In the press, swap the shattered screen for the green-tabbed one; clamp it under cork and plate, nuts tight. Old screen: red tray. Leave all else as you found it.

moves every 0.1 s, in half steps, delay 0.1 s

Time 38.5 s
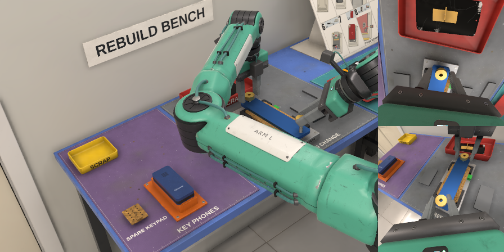C536 R548661470432568526536501593029e650629522 L519666511502600501578498562045e490623422

R502516496
R501514498
R499508497
R498506499
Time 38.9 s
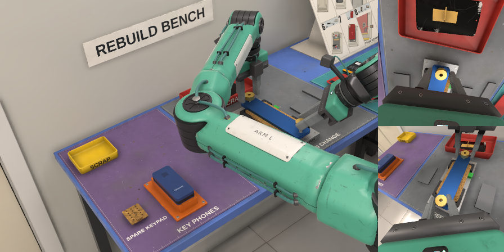C536 R548663470432568526536501593029e650631522 L519666511502600501578498562045e490623422

R499508497
R501510498
R501510498
R501506498502500501500
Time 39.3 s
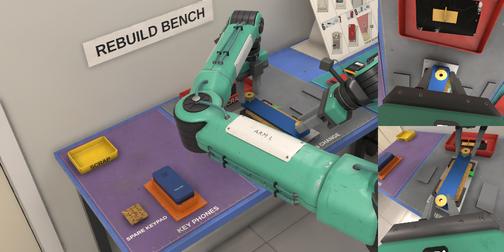C536 R548666470432568526536501593029e650633522 L519666511502600501578498562045e490623422

hold
hold
R502506496499500497516 L501498498500500500497
hold
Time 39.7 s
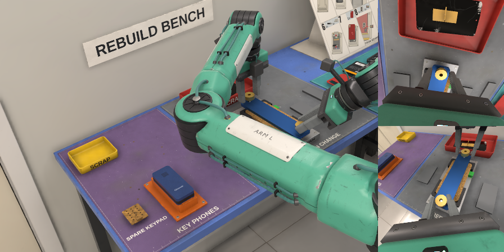C536 R548666470431568526536500593029e650633522 L519666511502600501578498562045e490623422

R499504497500500500500 L501498498
hold
R501498498499500497500
R502498496496496485500e491476500 L501498498500496500500
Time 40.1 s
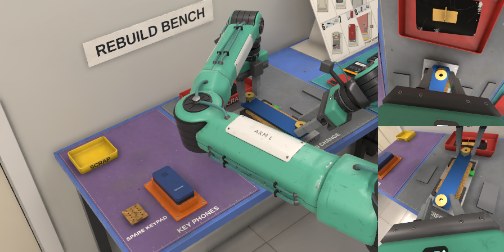C536 R548667470431568526536500593045e650634522 L519666511502600501578498562042e490623422

R501498498494490471500 L501500498500486500500
R501498498493488466500 L499500497500452500500
R502500496492488464500 L499500497500418500500
R502500496492488464500 L501498498497400501500e504500502
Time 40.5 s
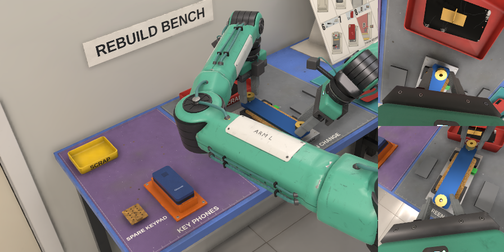C536 R548667470445582519529498596045e647627522 L519667511502600501561498579042e490623422

R503500497492488464500 L501498498497396501500
R503502497492488465500 L501496498500396500500
R503502497492488465500 L501498498500396500500
R503500497492488464500 L501498498498396499500e505504504
